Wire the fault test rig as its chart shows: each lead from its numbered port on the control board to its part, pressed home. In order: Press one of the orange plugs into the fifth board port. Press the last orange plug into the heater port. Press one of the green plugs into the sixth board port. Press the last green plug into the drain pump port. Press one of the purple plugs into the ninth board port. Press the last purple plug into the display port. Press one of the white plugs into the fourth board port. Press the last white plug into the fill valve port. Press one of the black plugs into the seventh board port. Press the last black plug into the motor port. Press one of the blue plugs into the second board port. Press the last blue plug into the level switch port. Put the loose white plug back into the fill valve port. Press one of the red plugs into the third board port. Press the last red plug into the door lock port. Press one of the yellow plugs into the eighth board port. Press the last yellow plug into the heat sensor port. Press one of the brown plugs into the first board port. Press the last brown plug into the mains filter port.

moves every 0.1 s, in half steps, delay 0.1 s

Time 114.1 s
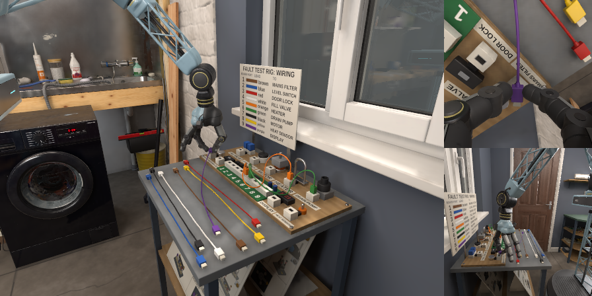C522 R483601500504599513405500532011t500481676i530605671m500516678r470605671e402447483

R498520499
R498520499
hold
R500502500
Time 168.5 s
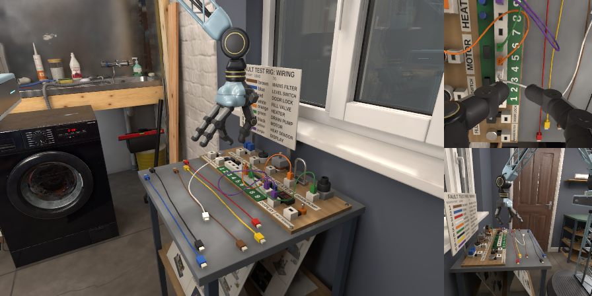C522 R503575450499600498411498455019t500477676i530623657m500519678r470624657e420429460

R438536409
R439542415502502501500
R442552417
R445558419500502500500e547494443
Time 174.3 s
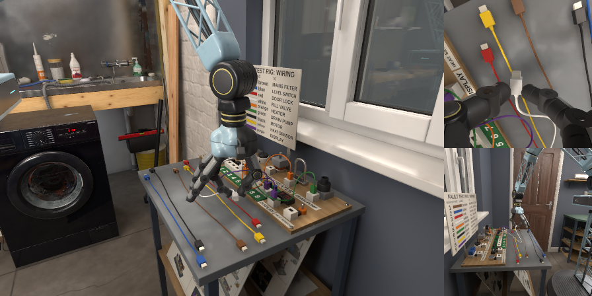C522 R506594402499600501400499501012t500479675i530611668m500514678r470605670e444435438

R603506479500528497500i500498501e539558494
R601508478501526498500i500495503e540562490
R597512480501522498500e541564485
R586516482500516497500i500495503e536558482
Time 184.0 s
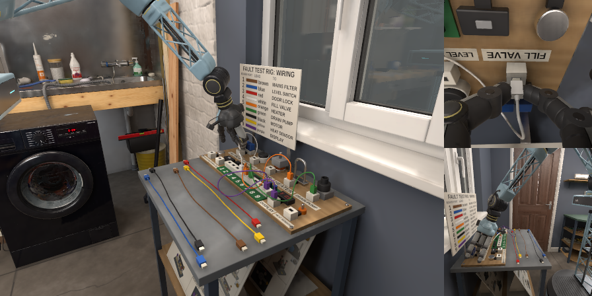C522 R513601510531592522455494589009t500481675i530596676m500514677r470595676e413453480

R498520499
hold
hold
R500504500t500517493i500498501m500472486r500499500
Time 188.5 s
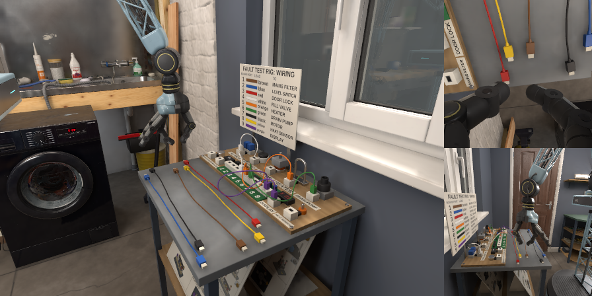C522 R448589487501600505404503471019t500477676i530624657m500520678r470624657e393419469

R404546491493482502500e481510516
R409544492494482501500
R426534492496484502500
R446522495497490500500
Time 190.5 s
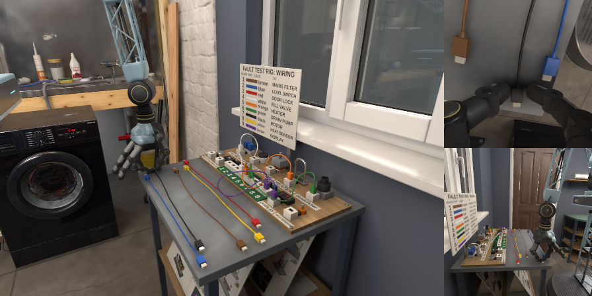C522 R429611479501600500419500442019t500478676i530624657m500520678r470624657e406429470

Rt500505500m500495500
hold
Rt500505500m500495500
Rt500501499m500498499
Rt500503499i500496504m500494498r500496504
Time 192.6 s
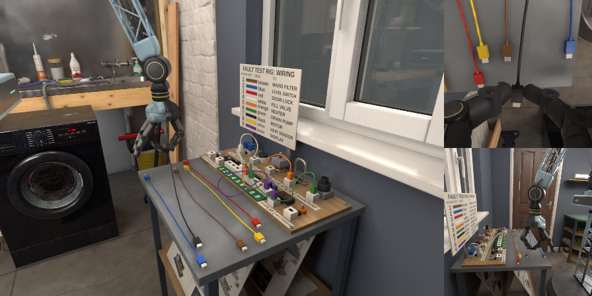C522 R444593485499600504405501469012t500481676i530609669m500516678r470605671e396419468

R565504523506536499500i500498501r500499500
R565504523507536500500
R566504525507536500500
R566504525506536499500
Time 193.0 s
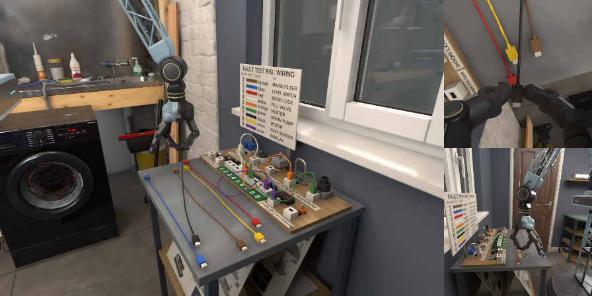C522 R460594491501600509400501499012t500481676i530606670m500516678r470604671e400427472

R564504525506536499500
R565506526507536500500
R572508527507536500500
R566514525506526499500e527538510
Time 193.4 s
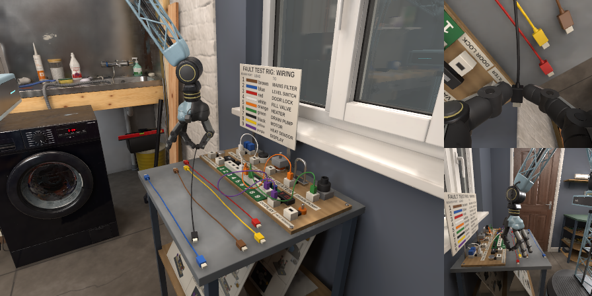C522 R474595497503599512403500526012t500481676i530606670m500516678r470604671e404435475

R553516522503514500500e527536508
R536514515501504498500e520524503
Re510512500
hold
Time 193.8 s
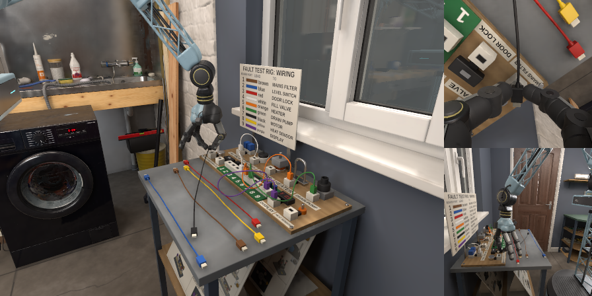C522 R483598500504599513405500532012t500481676i530606670m500516678r470604671e408441477

hold
R500500500
hold
R500506500
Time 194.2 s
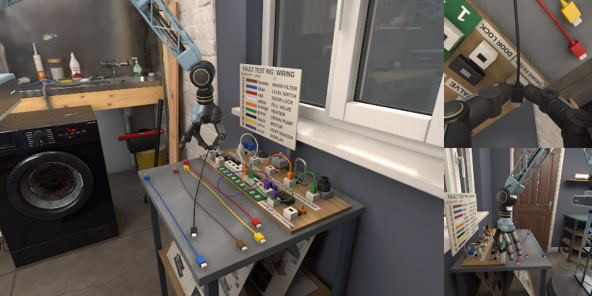C522 R483598500504599513405500532012t500481676i530606670m500516678r470604671e408440477

R501518498
R503526500
R503524500
R501518498
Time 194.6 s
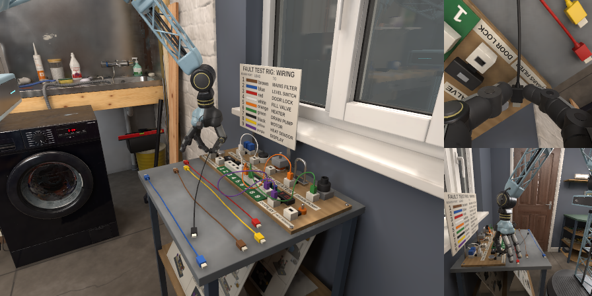C522 R483603500504599513405500532011t500481676i530606670m500516678r470604671e409443477

R500518497
R500518497
R500510500
R497494500
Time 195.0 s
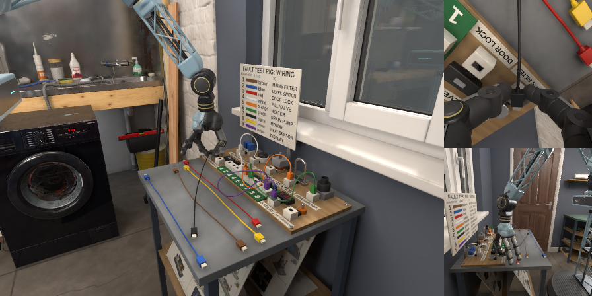C522 R483605500504599513405500532012t500481676i530606670m500516678r470604671e410445478

R497480500500504500500
R497474500496510502500
R494480501492518507500
R490488503487526510500
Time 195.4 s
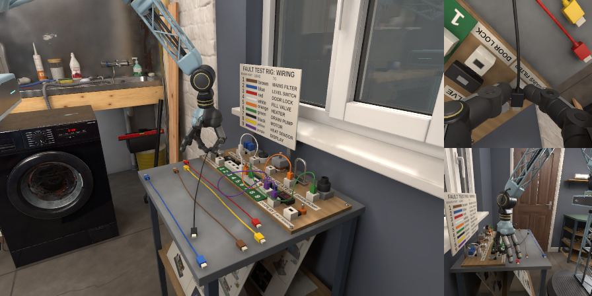C522 R482601500504599511407499536012t500481676i530606670m500516678r470604671e408444478

R492494501486530512500
R490496503486530512500
R492498501486532512500
R492500501484532511500
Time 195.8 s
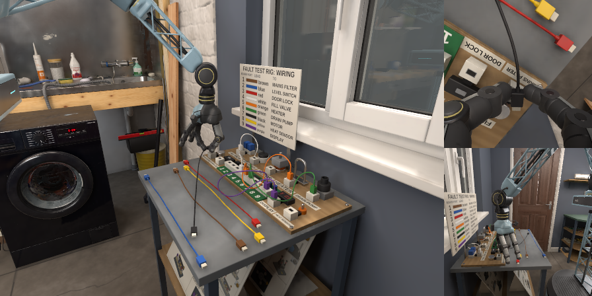C522 R480600500496600502417496556012t500481676i530606670m500516678r470604671e401449484

R490500503486532512500
R489500502486532512500
R490500500486530512500
R492500501486530512500
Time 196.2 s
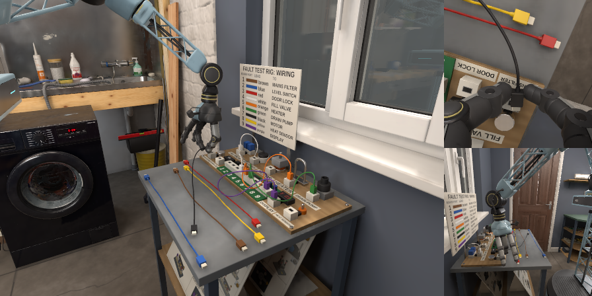C522 R477600500486599493435497576012t500481676i530606670m500516678r470604671e399459489

R492502501485532514500
R493506500488528513500
R494510501489524512500
R497518500492516511500
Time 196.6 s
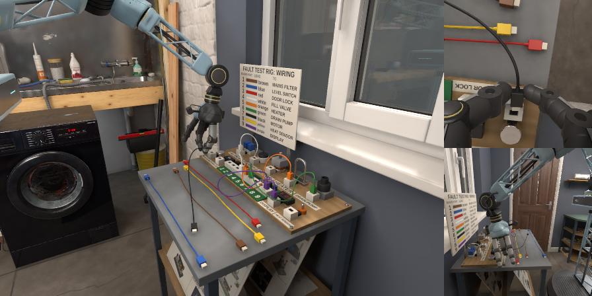C522 R476601501475596487452499588011t500481676i530606670m500516678r470604671e401466490

R498532499493508510500
R503530500
R506516502501500498500
R506496505508500489500
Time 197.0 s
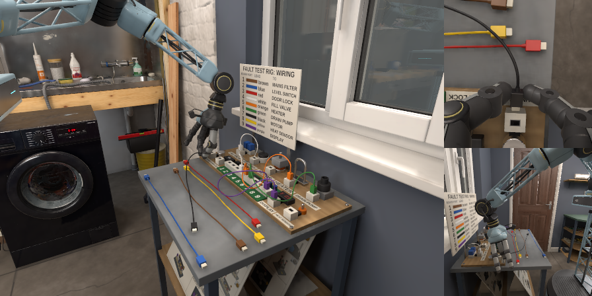C522 R476606501471595485455500589011t500481676i530606670m500516678r470604671e405472490

R506486505513500480500e470452503
R506480505514500471500e456438505
R508480503517500468500
R509484504518500466500
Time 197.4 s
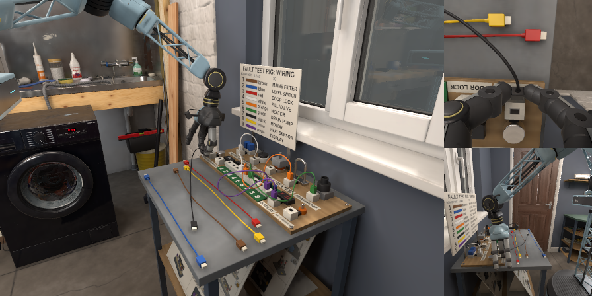C522 R477604502486599494456500590012t500481676i530606670m500516678r470604671e399465491

R512486504515500466500
R509490504513498470500
R508494503511498476500
R506496502506500485500
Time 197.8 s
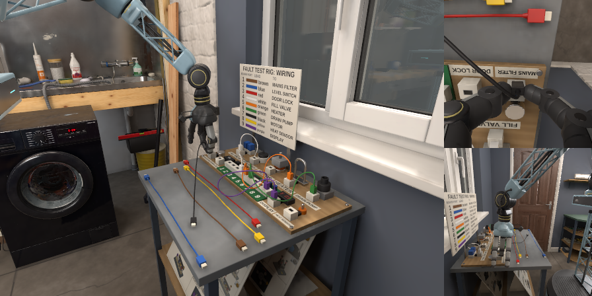C522 R480601503510599505455500589012t500481676i530606670m500516678r470604671e391452490

hold
hold
hold
hold
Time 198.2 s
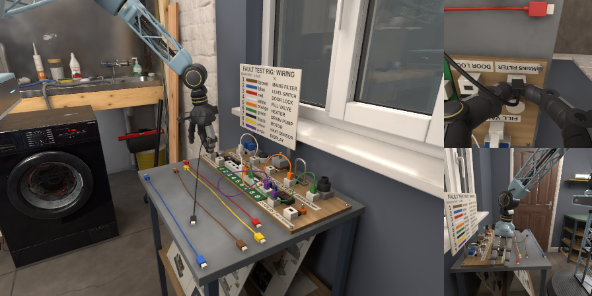C522 R481601503512599506455500589012t500481676i530606670m500516678r470604671e390451490

hold
Rt500510496m500487495r500503499
R500498500t500517493m500477490r500501500
R502486501t500522490i500496502m500469484r500497502
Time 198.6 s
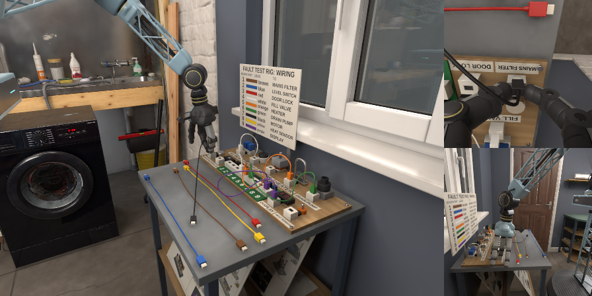C522 R481601503512599506455500589011t500481676i530606670m500516678r470606670e390451490

R504474501503500500500i500494503m500468484r500492504
R515476504506500502500i500493504r500492504
R524488508508500503500i500493504r500493504
R520496507505500504500i500494503
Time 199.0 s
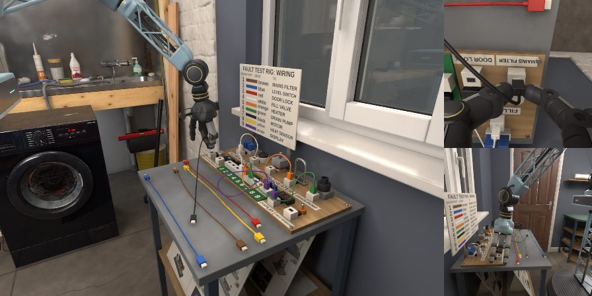C522 R483597504512599509455497589009t500483675i530601674m500515678r470599674e391449489

hold
hold
R500498500
Ri500499500r500498500
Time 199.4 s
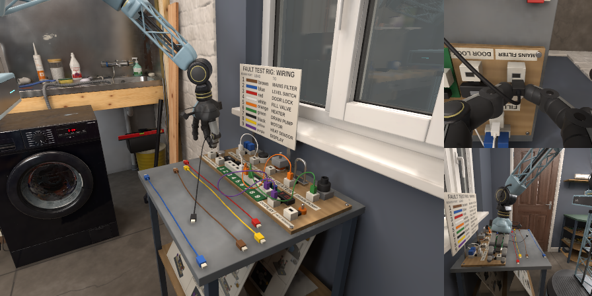C522 R484596505511599510455496589009t500483675i530596676m500515678r470596676e393449488

R500500500
R501504498503500502500
R502508497504500505500
R502512497
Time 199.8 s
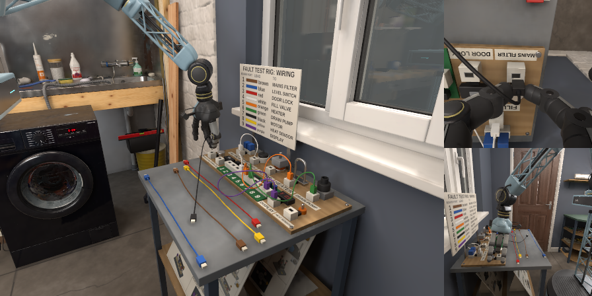C522 R485597505509599512456494589009t500483675i530595676m500515678r470594676e396449487

R500514500
R500518500
R501520498
R500520497
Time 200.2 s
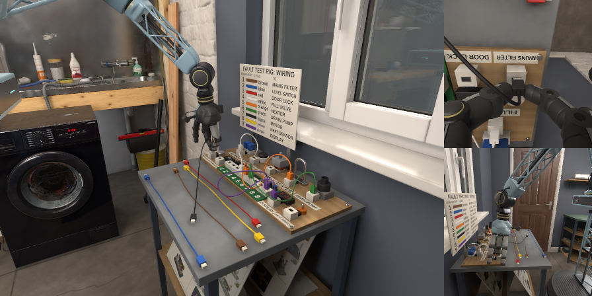C522 R485600505508599512455493589009t500483675i530595676m500516678r470594676e397451487

R498522499
R498520499
hold
hold
